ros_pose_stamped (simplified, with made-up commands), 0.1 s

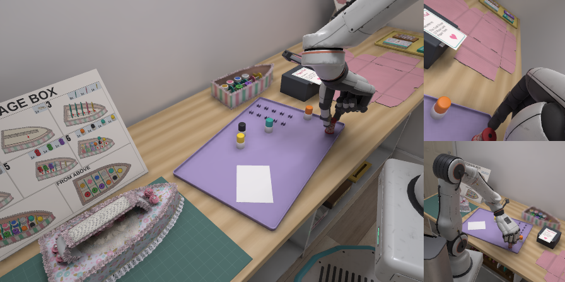R 324 -243 62, -1 -4 -100, -51 -86 4, 10, tips 21 43 176, 22 86 177, 9 62 99, -14 57 88, -30 56 79. Base. Camera 327 534 570, 36 -68 -64, -90 -42 -5
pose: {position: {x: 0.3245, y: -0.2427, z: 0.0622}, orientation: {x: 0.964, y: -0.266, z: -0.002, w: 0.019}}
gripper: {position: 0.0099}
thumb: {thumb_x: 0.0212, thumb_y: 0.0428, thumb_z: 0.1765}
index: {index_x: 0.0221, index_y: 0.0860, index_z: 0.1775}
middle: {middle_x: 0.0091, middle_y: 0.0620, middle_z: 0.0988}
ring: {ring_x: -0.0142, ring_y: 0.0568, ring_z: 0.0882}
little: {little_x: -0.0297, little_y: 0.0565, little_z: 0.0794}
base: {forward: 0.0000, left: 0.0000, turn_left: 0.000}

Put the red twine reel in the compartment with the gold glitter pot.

pose: {position: {x: 0.3431, y: -0.2462, z: 0.0841}, orientation: {x: 0.971, y: -0.239, z: -0.003, w: 0.018}}
gripper: {position: 0.0000}
thumb: {thumb_x: 0.0224, thumb_y: 0.0525, thumb_z: 0.1744}
index: {index_x: 0.0231, index_y: 0.0781, index_z: 0.1751}
middle: {middle_x: 0.0091, middle_y: 0.0619, middle_z: 0.0948}
ring: {ring_x: -0.0142, ring_y: 0.0578, ring_z: 0.0843}
little: {little_x: -0.0292, little_y: 0.0574, little_z: 0.0765}
